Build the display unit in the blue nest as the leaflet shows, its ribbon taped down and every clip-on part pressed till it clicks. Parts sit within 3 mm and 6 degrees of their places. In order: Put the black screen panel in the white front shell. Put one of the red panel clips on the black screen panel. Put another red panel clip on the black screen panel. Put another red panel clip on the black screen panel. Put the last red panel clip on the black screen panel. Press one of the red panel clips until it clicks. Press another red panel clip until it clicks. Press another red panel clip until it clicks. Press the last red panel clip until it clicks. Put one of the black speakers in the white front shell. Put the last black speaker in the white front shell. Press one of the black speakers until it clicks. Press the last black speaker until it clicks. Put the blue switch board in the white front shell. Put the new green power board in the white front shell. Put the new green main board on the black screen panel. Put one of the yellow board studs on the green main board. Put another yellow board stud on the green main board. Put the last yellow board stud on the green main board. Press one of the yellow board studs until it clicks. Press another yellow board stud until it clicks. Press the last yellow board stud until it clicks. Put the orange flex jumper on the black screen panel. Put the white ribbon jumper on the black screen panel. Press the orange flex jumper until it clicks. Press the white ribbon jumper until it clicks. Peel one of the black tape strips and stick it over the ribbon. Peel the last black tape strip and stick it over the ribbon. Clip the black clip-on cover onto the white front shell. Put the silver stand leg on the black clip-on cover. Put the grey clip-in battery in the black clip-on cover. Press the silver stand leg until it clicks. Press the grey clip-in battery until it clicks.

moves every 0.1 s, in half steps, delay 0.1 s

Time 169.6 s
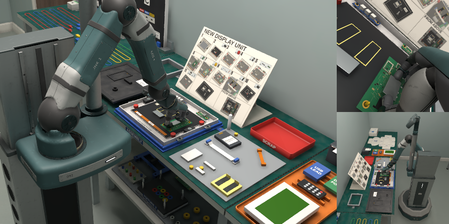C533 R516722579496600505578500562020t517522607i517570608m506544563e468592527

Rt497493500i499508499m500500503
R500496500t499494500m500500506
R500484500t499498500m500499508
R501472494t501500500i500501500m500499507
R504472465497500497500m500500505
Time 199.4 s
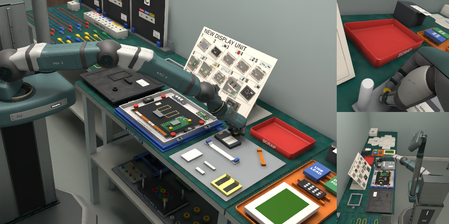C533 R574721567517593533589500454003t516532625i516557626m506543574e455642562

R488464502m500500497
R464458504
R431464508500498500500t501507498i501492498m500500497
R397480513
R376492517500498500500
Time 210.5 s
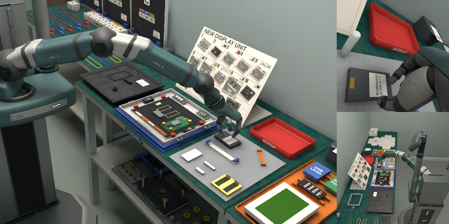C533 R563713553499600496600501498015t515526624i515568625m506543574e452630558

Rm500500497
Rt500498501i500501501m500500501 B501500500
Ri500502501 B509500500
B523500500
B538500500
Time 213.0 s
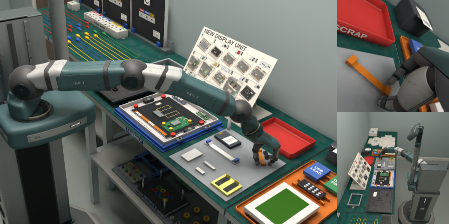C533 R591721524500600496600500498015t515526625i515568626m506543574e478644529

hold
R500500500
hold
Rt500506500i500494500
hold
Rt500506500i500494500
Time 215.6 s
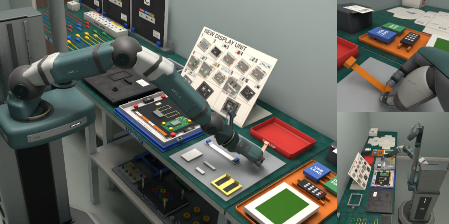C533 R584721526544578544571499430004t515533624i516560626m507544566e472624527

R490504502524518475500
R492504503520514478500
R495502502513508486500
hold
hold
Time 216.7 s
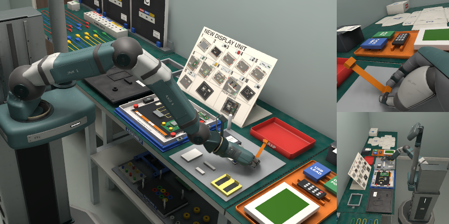C533 R583721527561563549563500422007t515531624i516562626m507543566e473625527

R500482500t500474500i499526499m500500505
R499466502t500466500i500534499m500500504
R496442505t500471498i500529498m500500506
R493426512497496501500
R475426537491490505500t500493498
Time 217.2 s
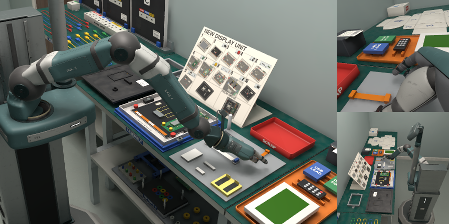C533 R582711527561563549563499423065t515493624i515602625m507543572e468616528

R457438566488482508500
R445460589483476510500
R437482602480470511500
R434496609478468510500
R431498612478466510500
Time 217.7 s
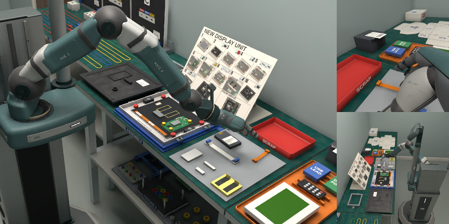C533 R568700548545574550578495438070t515489623i515605624m507543574e458601537

R430498614479464508500
R429498615477462508500
R429500615477462508500
R429500615479462508500
R429498615478460506500
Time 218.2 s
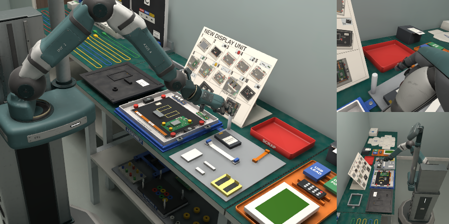C533 R549700577523587544595491469070t515489623i515605624m507543574e449594548

R431498616479458504500
R428500617479458504500
R428498617479456504500
R426498617480456502500
R426500617480456502500
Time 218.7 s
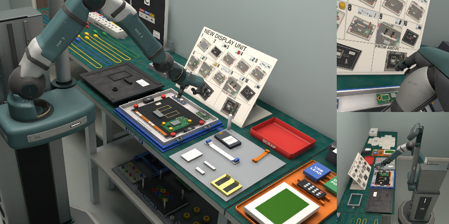C533 R529700606505595530599492510070t515489623i515605624m507543574e442591558

R426500617480456500500
R426498617480456500500
R428498613481456498500
R432500604484460497500
R445500583487468499500
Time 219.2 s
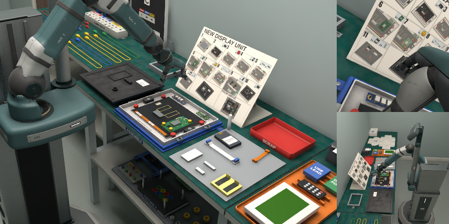C533 R510700635496599512586497550070t515489623i515605624m507543574e436592570

R459500561492478499500
R477500534496488500500
R490500513
hold
hold
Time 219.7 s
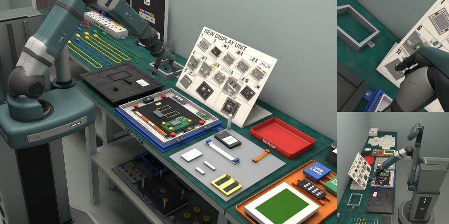C533 R503700646495600505578500562070t515489623i515605624m507543574e435594574

hold
hold
B502500500
B507500500
B514500500
B522500500
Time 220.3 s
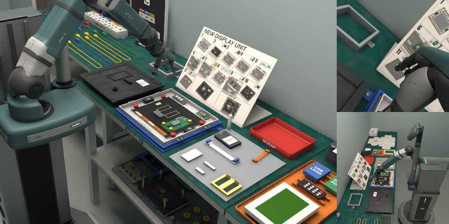C533 R504700644495600505578500562070t515489623i515605624m507543574e437594571

B530500500
B537500500
B543500501
B548500501
B554500501
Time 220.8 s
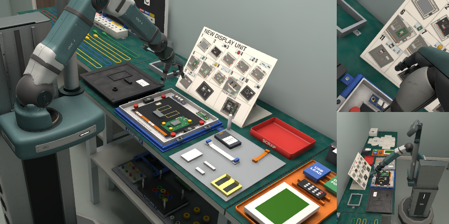C533 R516700629495600505578500562070t515489623i515605624m507543574e450594555

B559500500
B563500500
B566500501
B568500501
B570500501
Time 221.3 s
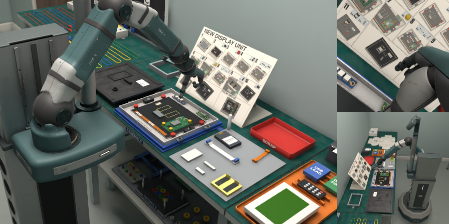C533 R537700603495600505578500563070t515489623i515605624m507543574e471594527

B571500501
B571500501
B570500500
B568500500
B566500501
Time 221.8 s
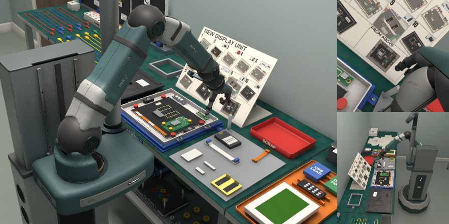C533 R560700572495600505578500563070t515489623i515605624m507543574e495594497

B562500501
B558500501
B554500500
B549500500
B542500500
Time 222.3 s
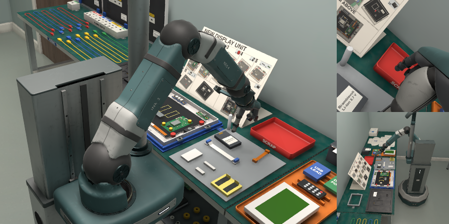C533 R580700547495600505578500563070t515489623i515605624m507543574e514594473

B536500501
B529500501
B522500500
B514500500
B507500500
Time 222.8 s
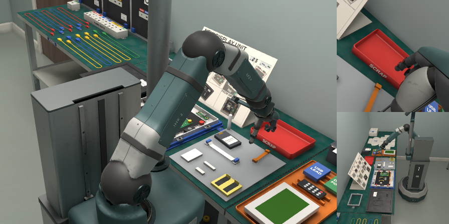C533 R590700534495600505578500563070t515489623i515605624m507543574e523594461

hold
hold
hold
hold
R500528496
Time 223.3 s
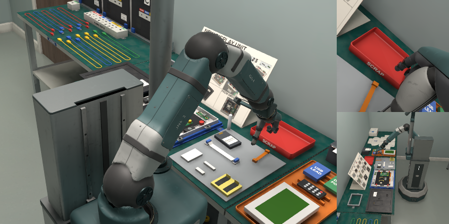C533 R591700534495600505578500563070t515489623i515605624m507543574e523594461

R499556493
R500560491
R499550493
R498530495
hold
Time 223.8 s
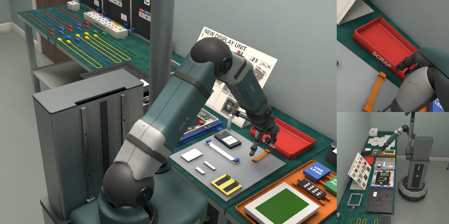C533 R591713532495600505578500563070t515489623i515605624m507543574e528599464

hold
hold
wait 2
R502498501
hold
R500500500
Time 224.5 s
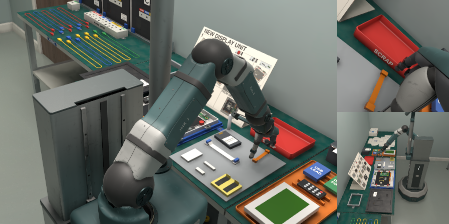C533 R591713532496600505578500563070t515489623i515605624m507543574e528599464

hold
hold
R503518514495490496500
R505536528491480490500
R506540522494484493500
R501532507
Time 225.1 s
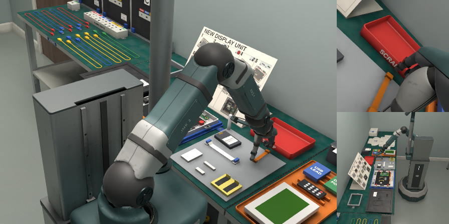C533 R592719536500600500571500570070t515489623i515605624m507543574e530604468

R498516499
R498506499500500500500
hold
hold
Rt500509501i500496501
hold
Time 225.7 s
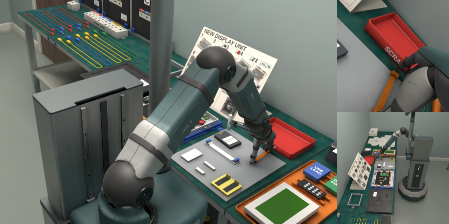C533 R592722536500600500571500570068t515490624i515604624m507543574e531606469

Rt500508501i500495501
Rt500506500i500493500
Rt500506500i500493500
Rt500503501i500497501
Rt500508501i500494502m500500498
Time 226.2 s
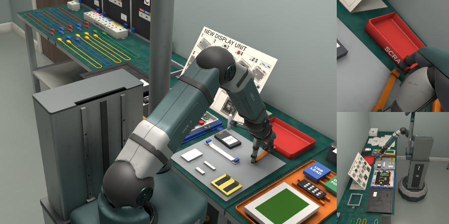C533 R592721536500600500571500570058t515498624i515599625m507543574e531606469

Rt500509501i500492502m500500497
R500496500t500509501i500491502m500500497
R500484500i500491502m500500497
R500468496m500500497
R498458480500504500500m500500497
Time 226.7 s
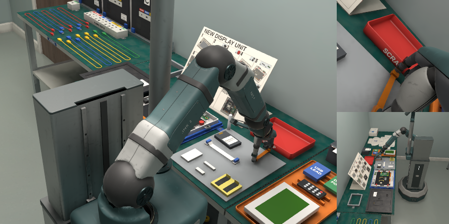C533 R592719536500600500571500570057t515499625i515598625m507543570e530605469

R500452461502508501500
R501442444503512503500t500509501m500500497
R499434436503514503500
R499442443501512503500
R499458456501508503500m500501497
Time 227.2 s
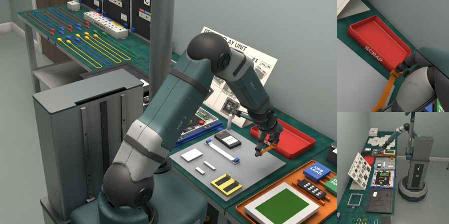C533 R591703522498600503578499562057t515499625i515598626m507543566e523591456

R501478477499504502500
hold
hold
hold
hold
B495500500
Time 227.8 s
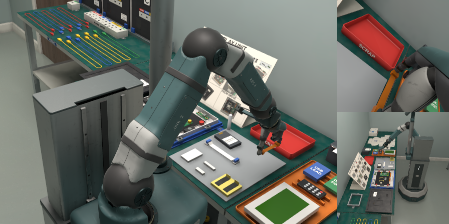C533 R591700519498600503579500561058t515499625i515598626m507544563e522589454

B485500500
B474500500
B464500500
B455500500
B448500500
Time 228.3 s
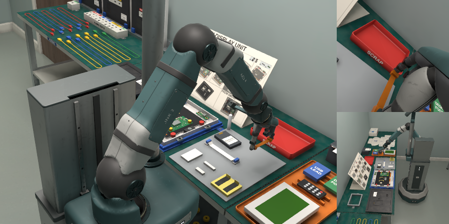C533 R584700529498600503579500561058t515499625i515598626m507544563e512589466

B442500501
B438500501
B435500500
B433500500
B434500500
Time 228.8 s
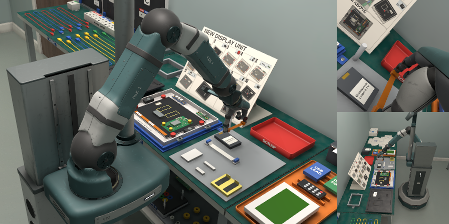C533 R563700555498600503579500561058t515499625i515598626m507544563e491589493

B437500500
B441500500
B447500501
B455500501
B463500500
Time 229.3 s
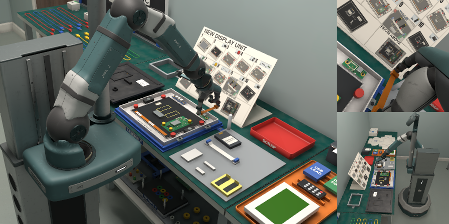C533 R544700579498600502579500561058t515499625i515598626m507544563e474589514

B472500500
B483500500
B493500500
hold
hold
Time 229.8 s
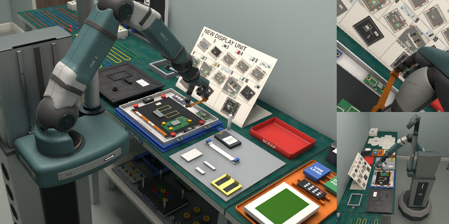C533 R536700589498600502579500561058t515499625i515598626m507544563e466589524

hold
hold
hold
R495526507503500499500
R489552515504500500500
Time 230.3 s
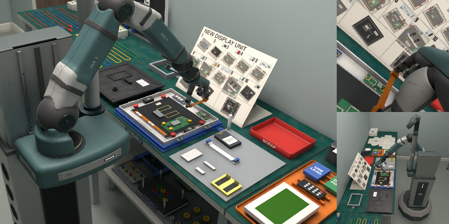C533 R535702589498600503579500561058t515499625i515598626m507544563e467590525

R490556518504500500500
R492546514504500500500
R492526508
R497510503
hold
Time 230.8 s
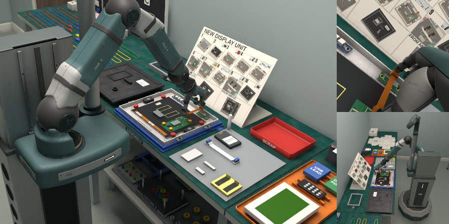C533 R534712593498600506579498561058t515499625i515598626m507544563e470595530

hold
R499508497
R498520495
R499524497
R500520500
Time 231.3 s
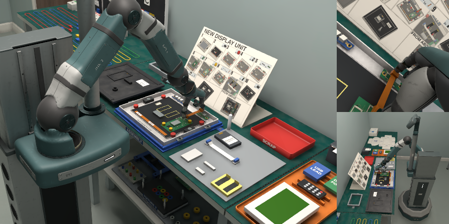C533 R533716592498600506579498561058t515499625i515598626m507544563e472596531

R502510501500500500500
R502504501
R502506501
R502508501
R500504500
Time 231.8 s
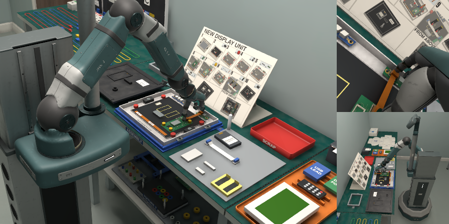C533 R534718592498600506579498561058t515499625i515599626m507544563e473598532

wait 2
Rt500505501i500496501
R500500500t500501500i501500500
Rt500498500i500502500
Rt500496500i500504499
R500498500t500493500i500505499m500499503
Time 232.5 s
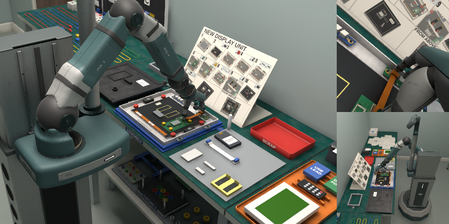C533 R534718592498600506579498561061t515496624i515600625m507544563e473598532

Rt500494499i500505498m500500506
R498496499i500506498m500500506
R496494498i500507498m500500506
R496480498m499500505
R499466497i500506498m499500504
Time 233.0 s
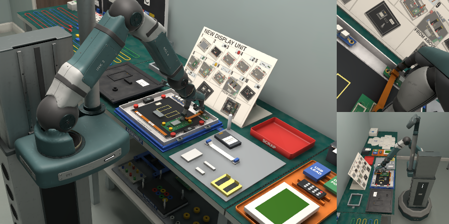C533 R533716592498600506579498561067t515491624i515604624m507544571e472596531

R501474498
Ri500498500
Ri500496501m500500501
hold
Ri500499501
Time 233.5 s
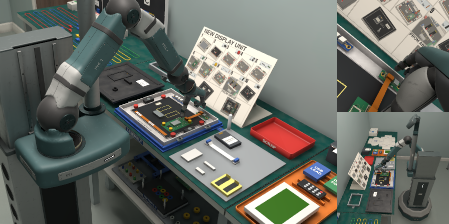C533 R533713592498600506579498561068t515491624i515604624m506544574e471595530

hold
hold
hold
R511496470497500497500t500508501i500492501
R526494437492498492500t500515501i500486501
